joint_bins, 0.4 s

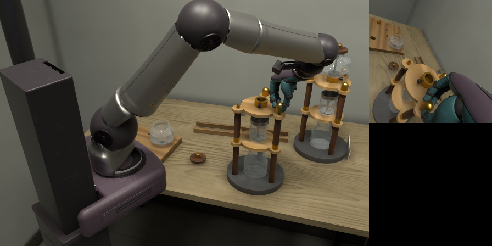R joints 61 40 43 80 12 72 -98, 518 -168 312, 0 1 -100, 35 94 1, 14, tips 15 31 124, 24 60 125, 6 60 125, -10 42 56, -22 42 51. Torso joints 672. Base. Camera -327 -701 848, 56 64 -52, 74 -68 -3

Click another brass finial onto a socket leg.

128 130 128 129 127 126 127 0 128 128 128 128 128 128 128 128 128 128 128 128 128 128 128 128 128 128 128
